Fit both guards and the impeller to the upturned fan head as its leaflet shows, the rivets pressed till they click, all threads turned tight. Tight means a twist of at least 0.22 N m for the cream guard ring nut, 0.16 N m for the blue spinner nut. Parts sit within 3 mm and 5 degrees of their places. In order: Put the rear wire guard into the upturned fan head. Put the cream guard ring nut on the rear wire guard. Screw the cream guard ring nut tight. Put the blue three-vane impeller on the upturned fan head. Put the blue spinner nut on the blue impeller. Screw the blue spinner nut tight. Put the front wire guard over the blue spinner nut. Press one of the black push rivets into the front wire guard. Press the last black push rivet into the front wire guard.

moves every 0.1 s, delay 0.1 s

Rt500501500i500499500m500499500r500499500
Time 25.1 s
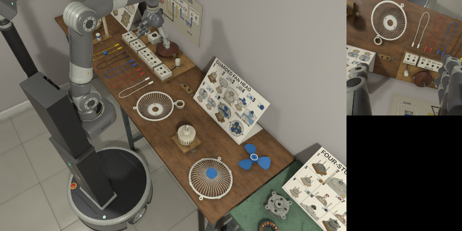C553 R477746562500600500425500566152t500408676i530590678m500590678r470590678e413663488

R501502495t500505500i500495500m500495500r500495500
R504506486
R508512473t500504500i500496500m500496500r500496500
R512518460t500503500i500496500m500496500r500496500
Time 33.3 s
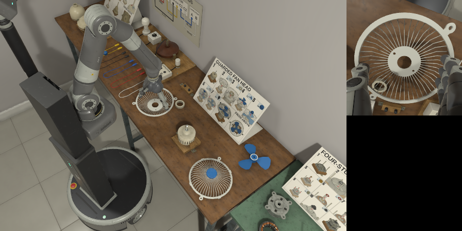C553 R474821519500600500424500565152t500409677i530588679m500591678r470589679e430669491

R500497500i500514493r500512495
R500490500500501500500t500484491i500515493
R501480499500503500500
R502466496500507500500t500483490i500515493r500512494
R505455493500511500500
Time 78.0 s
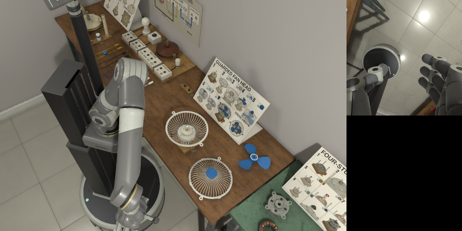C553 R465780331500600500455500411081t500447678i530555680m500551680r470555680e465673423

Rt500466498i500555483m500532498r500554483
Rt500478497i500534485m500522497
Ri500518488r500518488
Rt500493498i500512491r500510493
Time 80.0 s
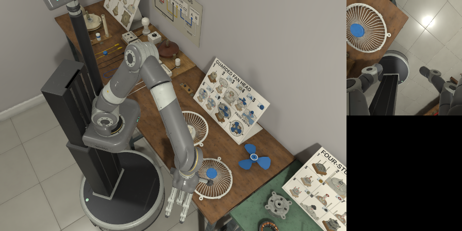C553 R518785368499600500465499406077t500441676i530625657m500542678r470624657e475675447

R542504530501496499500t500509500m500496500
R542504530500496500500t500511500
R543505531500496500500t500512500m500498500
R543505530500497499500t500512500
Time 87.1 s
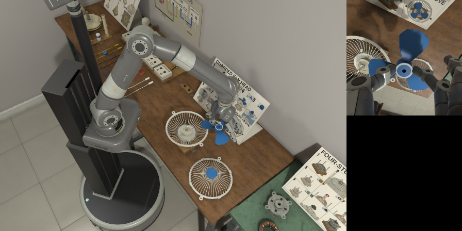C553 R552789450501600500587499450035t500470675i530594676m500528678r470600675e466672466

R448501516500479502500
R449502516500482502500
R451503516500484501500
R458504513500488501500
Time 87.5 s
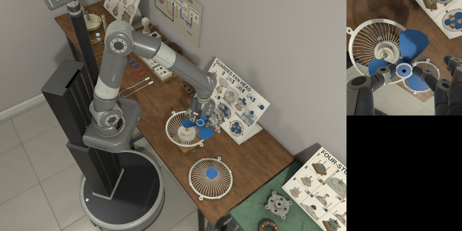C553 R530790458501600500597500477035t500470675i530594676m500528678r470600675e448664459

R467505510500492501500
R479506507500495501500
R488506504
R496504501
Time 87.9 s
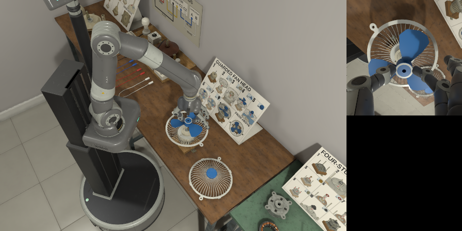C553 R519792461500600500599500485035t500470675i530594676m500528678r470600675e442662455

R499502500500500501500
R500500500
hold
R500500500
R500505499499500499500
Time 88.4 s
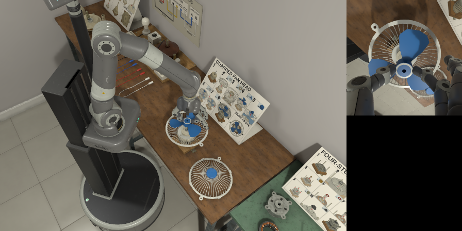C553 R519793461499600500599501485035t500470675i530594676m500528678r470600675e442662456

R500509499
R500510500500501499500
R500508500
R499504500
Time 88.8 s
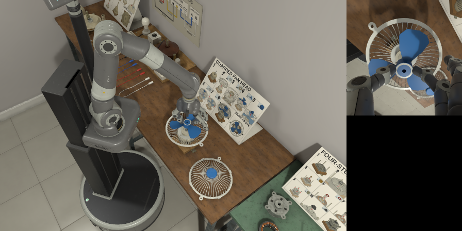C553 R519797461501600499599499484035t500470675i530594676m500528678r470600675e444663457

R499501500
hold
hold
R500506500
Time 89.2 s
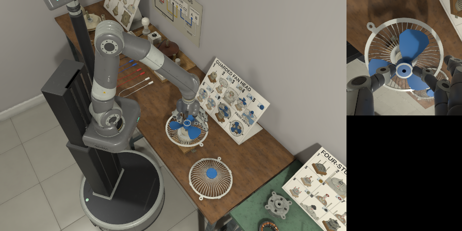C553 R519797461501600499599499485035t500470675i530594676m500528678r470600675e444663457

R500513500
R500517500
R500516500
R499511500
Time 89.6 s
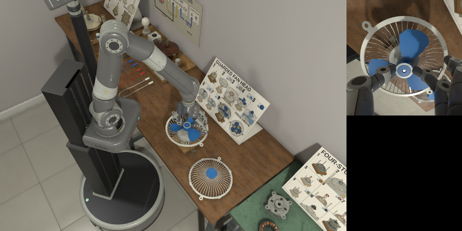C553 R519804461501600499599499485035t500470675i530594676m500528678r470600675e449665460

R500506499
R500503499
hold
hold
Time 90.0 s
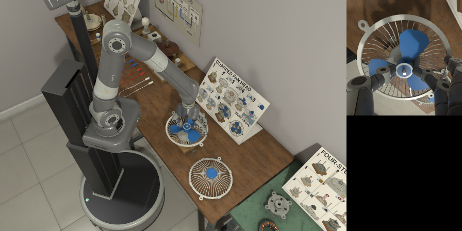C553 R519805461501600499599499484036t500469675i530594676m500529678r470600675e450665461

Rt500513496m500479493
Rt500499500m500499500
Rt500498500m500501500
Rt500498500m500502500
Rt500497500m500503500
R500500500t500495500i500509496m500505500r500507496
R500494500t500494500i500519490m500505500r500514491
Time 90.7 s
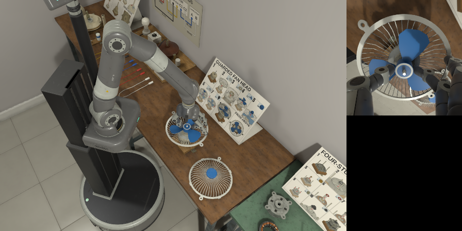C553 R519806461501600499599499484044t500465675i530596675m500532678r470601674e450665461

R500486500i500520488m500503500r500518488
R499472500t500499501i500516489r500516488
R500460500i500512491r500510492
R500456500i500509493r500505495
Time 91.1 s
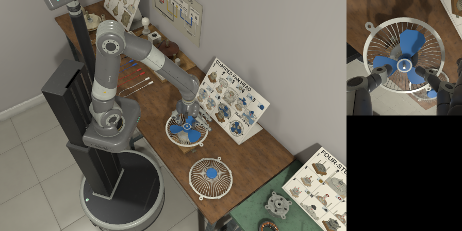C553 R519794461501600500599499485050t500462676i530619662m500535678r470620662e442662456

R500459500r500505496
R501469500
R500481500i500501499
R500492500i500501499r500504496
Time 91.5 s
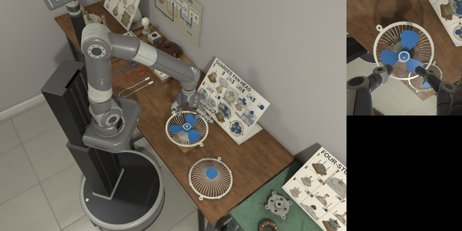C553 R519780461501600500599499484050t500462676i530624658m500535678r470622660e434661450

R500498500
hold
Rr500503497
hold
B495500509
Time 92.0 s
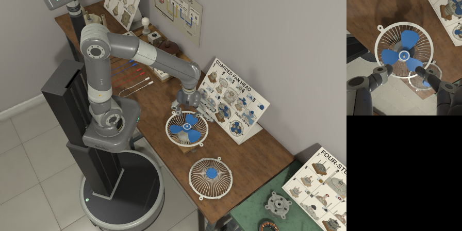C553 R519780461501600499599499485050t500462676i530624657m500535678r470621660e434661450

Rr500503497 B486500524
R498499502 B477499541
B469498556
Rr500503497 B464498565
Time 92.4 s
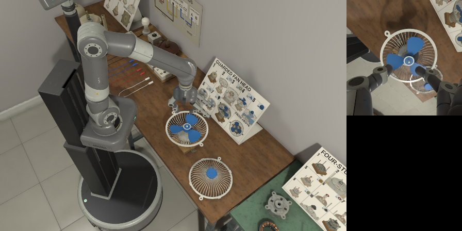C553 R511780472501600500600499493050t500462676i530624657m500535678r470620661e425661455

B462497568
R500500500r500503497 B462497568
R500500500500499500500r500503497 B465498561
Rr500503497 B471498551
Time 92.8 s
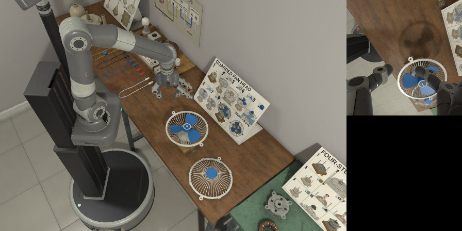C553 R489780496501600499599499513050t500462676i530624657m500535678r470618663e408661461

R501500499500500500500r500503497 B478499539
B487499521
R502500499r500505496 B495499510
B497499516
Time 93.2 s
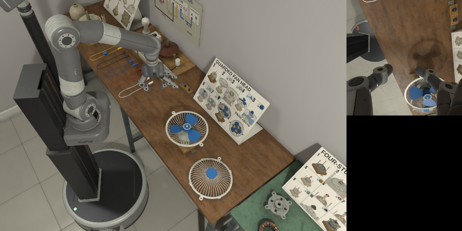C553 R476780505501600499597499524050t500462676i530624657m500535678r470616665e401661463

Rr500506495 B494499533
Rr500505496 B491499545
Rr500504496 B491499545
B494499535
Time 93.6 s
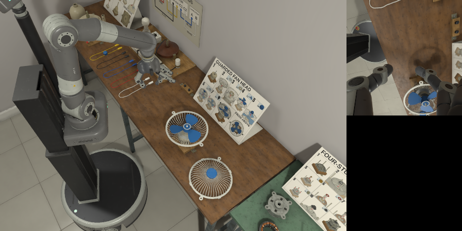C553 R467780515501600500594499534050t500462676i530624657m500535678r470622659e397661465

B497499518
hold
hold
R495501507500499500500t500501500 B500500500
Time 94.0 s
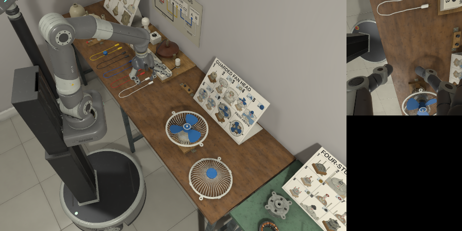C553 R463780519501600499592499538050t500462676i530624657m500535678r470624657e396661466

R489502517500498500500m500499500
R481504529500497500500
R474506539500495500500
R471506543500493500500
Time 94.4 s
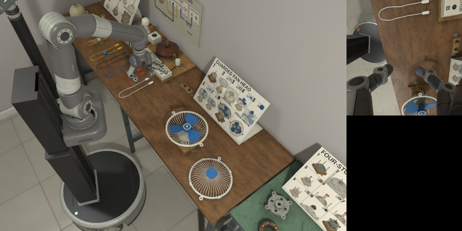C553 R457781529501600499591499542048t500463676i530624657m500535678r470624657e396661470

R470506544500493500500
R471506544501492500500
R471506543501491501500
R471506544501490501500
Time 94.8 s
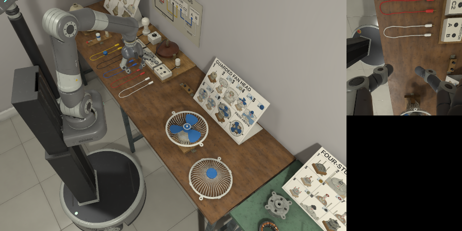C553 R444784548501600499585499552048t500463676i530624657m500535678r470624657e397663480

R471506544501489500500
R471506544501489500500
R471506543501489501500
R471506543501489501500e494511529
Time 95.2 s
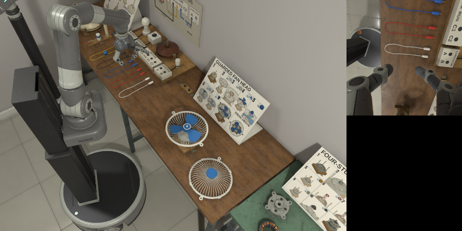C553 R431786568501600499575500566048t500463676i530624657m500535678r470624657e396667493

R471506544501488500500
R470506544501488500500
R471506543501488500500
R472506543501488500500
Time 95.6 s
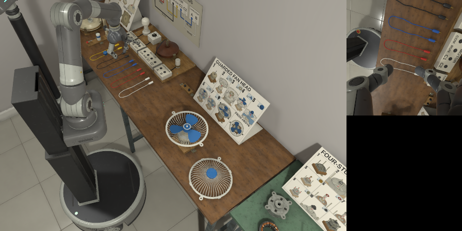C553 R418789588501600499562500578048t500463676i530624657m500535678r470624657e394673507

R471506544501488501500
R471507543501488501500
R472509543501489500500
R472510543501489500500
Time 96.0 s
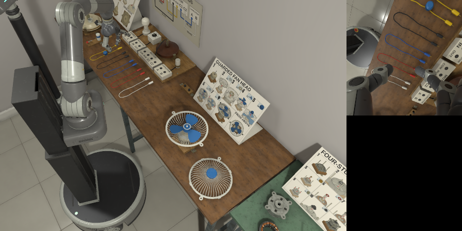C553 R406792607500600499547500588048t500463676i530624657m500535678r470624657e391683521

R472512543501489500500
R472514542501490500500
R472516541501491501500
R473520540501491501500
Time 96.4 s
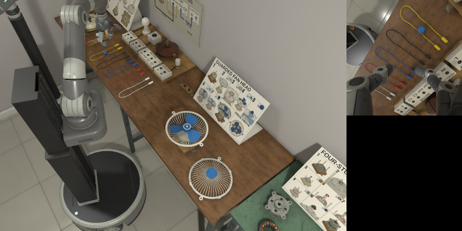C553 R393798626500600499532501595048t500463676i530624657m500535678r470624657e388698536

R476525539501492500500
R479529534501494500500
R482533527501495500500
R489535517501496500500
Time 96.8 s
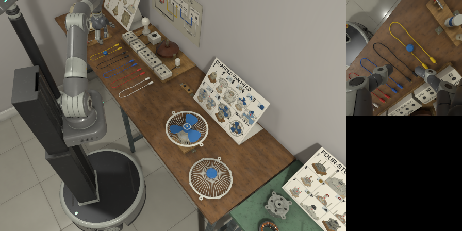C553 R383810642500600499521501598048t500463676i530624657m500535678r470624657e385719548

R494535509501497500500
R498527504
R500517501
R501507500
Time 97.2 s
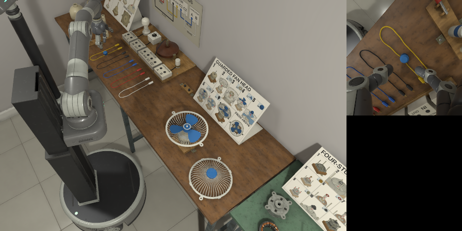C553 R380823646500600499517501598048t500463676i530624657m500535678r470624657e384728552

hold
hold
hold
R501508499t500501500
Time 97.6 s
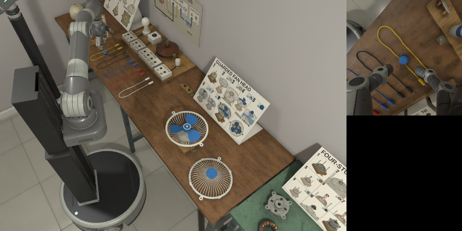C553 R380824646500600499518500598048t500463676i530624657m500535678r470624657e384728552

R501518499t500505499i500499501m500493499r500499501
R501526498t500502500i500501500m500498500r500501500
R501528499t500506498i500498502m500492498r500498502
R501523499t500501500i500500499m500501500r500500499
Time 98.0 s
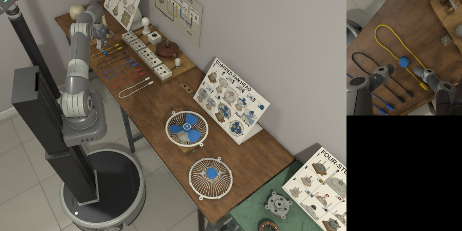C553 R380833646500600499518501598042t500466676i530625657m500531678r470625656e384732553

R500515500t500499500
R500510500i500503497r500505496
R500507500m500502501r500505496
hold
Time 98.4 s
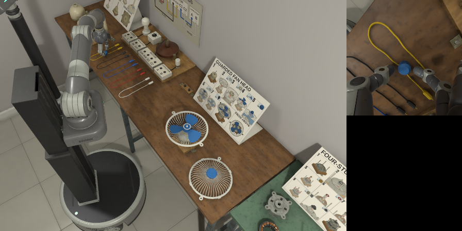C553 R381839646500600499518501598042t500466676i530621660m500531678r470622660e384735554

R500501499r500502498
hold
hold
hold
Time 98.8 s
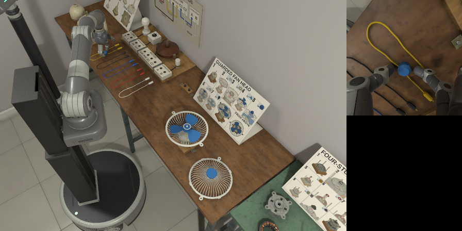C553 R381840646500600500518500598043t500466676i530622659m500532678r470625657e384735554

hold
Rt500508500i500502498m500491500
Rt500511500m500488500
Rt500511500m500488500
Rt500506499i500502498m500491497r500498502
Rt500513495i500499501m500478491r500494505
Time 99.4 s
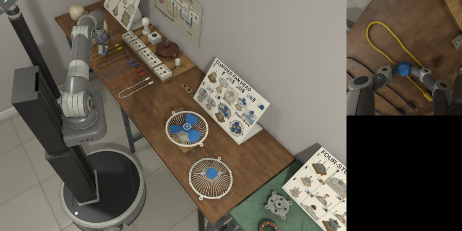C553 R381840646500600500518500598026t500474676i530621660m500524679r470625657e384735554

Rt500521491i500496504m500466483r500493506
R500498500t500523490i500493505m500465483r500492506
R500494500t500524490i500492506m500463482r500492506
R500485500i500492506r500492506
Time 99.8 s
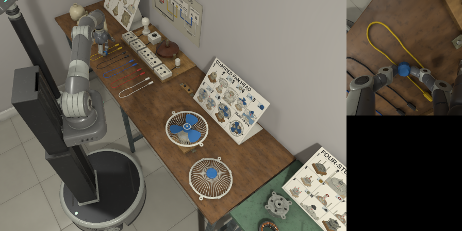C553 R381840646500600499518500598023t500476675i530615665m500522677r470616664e384735554

R500475500500499500500i500492505r500492505
R500460500500498500500i500493504r500492505
R500446499500497500500i500496503r500492505
R503437497500496500500i500494503r500492505
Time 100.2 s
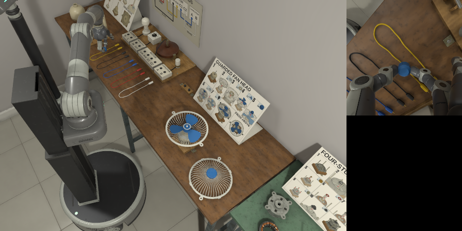C553 R380826646500600500516500599023t500476675i530606671m500522677r470606670e385725551

R506437492500495500500i500496502r500493504e500466488
R510444487499495500500i500499500r500496502e502465483
R514453480499495500500i500497501e506463481
R521463473499495500500r500498501e509460476
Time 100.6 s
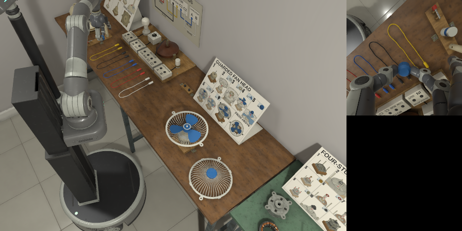C553 R384800642500600501508499600023t500476675i530602673m500522677r470599675e386708543

R527471466499494500500i500495502
R531480459499493500500i500495502
R536489452499492500500
R539495448499492500500
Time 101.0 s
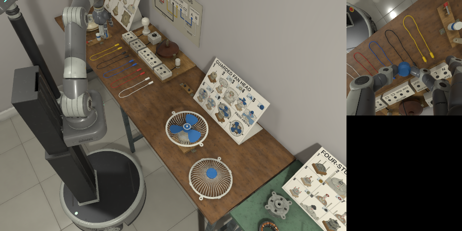C553 R396789626500600501498499600023t500476675i530596676m500522677r470598676e392689528

R541498447499491500500
R540500447499491500500
R540500446499491500500
R541499446499490500500
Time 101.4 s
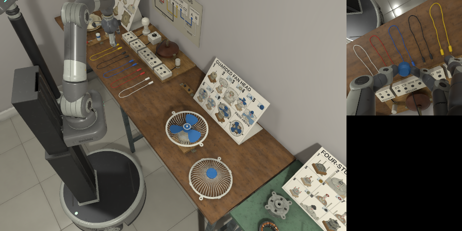C553 R413789602500600501485499599023t500476675i530595676m500522677r470598676e399676511

R541499447499490500500
R541500447498490500500
R540500447498490500500
R540500447499490499500
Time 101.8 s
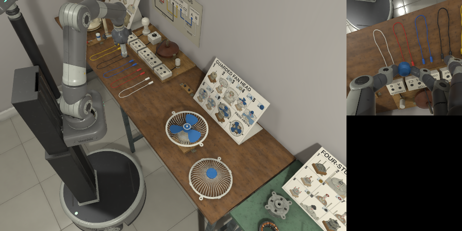C553 R431788578499600500469499595023t500476675i530595676m500522677r470598676e404669495

R540500447499489499500
R540500447499489500500
R541500448499490500500
R541500447499490500500
